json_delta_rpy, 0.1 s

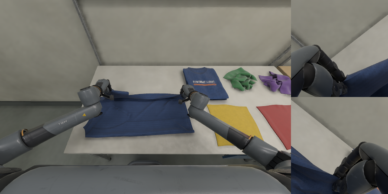R 581 -261 884, 28 1 -96, 96 0 28, 0, tips 15 36 124, 24 51 125, 6 53 127, -13 47 121. L 552 230 964, 27 0 -96, -96 0 -27, 0, tips 16 -37 124, 24 -51 125, 6 -50 126, -13 -48 121. Base. Head 0 55. Camera 122 0 1506, 57 0 -82, 0 -100 0

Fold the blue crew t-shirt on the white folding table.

{"right": {"position": {"x": -2.2, "y": -0.9, "z": -1.2}, "rotation": {"roll": -0.1, "pitch": -1.0, "yaw": 0.1}}, "left": {"position": {"x": -10.3, "y": -0.1, "z": -5.6}, "rotation": {"roll": 0.0, "pitch": -1.3, "yaw": 0.0}, "grip": 0.01}}
